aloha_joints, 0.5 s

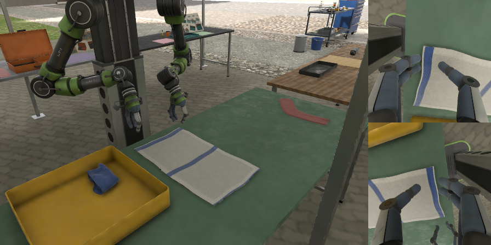R joints -46 -44 146 -33 -78 -124, 224 -157 131, 0 1 -100, -99 16 0, 35, tips 0 -27 146, 12 25 147, -12 25 146. L joints -57 -38 133 -36 -78 -114, 228 106 71, 0 0 -100, 99 12 0, 34, tips 0 26 146, 12 -25 147, -12 -25 147. Torso joints 676. Base. Camera 1155 -710 705, -65 60 -47, 69 73 -3
[-0.997, -0.663, 2.330, -0.632, -1.359, -1.986, 0.27, 0.000, 0.026, 0.146, 0.012, -0.025, 0.147, -0.012, -0.025, 0.147, -0.808, -0.773, 2.547, -0.571, -1.368, -2.167, 0.28, 0.000, -0.027, 0.146, 0.012, 0.025, 0.147, -0.012, 0.025, 0.146, 0.676, 0.000, 0.000, 0.000]

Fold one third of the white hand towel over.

[-1.002, -0.660, 2.329, -0.633, -1.364, -1.984, 0.27, 0.000, 0.026, 0.146, 0.012, -0.026, 0.147, -0.012, -0.026, 0.147, -0.802, -0.776, 2.547, -0.569, -1.363, -2.171, 0.27, 0.000, -0.026, 0.146, 0.012, 0.025, 0.146, -0.012, 0.026, 0.146, 0.676, 0.000, 0.000, -0.001]
